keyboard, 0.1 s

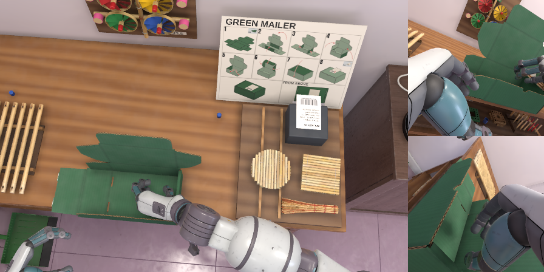R -146 1192 243, -6 80 59, -99 -13 8, 35, tips 21 30 153, 30 86 154, 6 86 154. L -402 1210 64, 85 48 19, 12 16 -98, 72, tips 21 -12 153, 30 -104 155, 6 -104 155. Base. Camera 2100, 0 95 32, 100 0 0

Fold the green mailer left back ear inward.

R> a2 f15 x1 L> a5 w20 e1
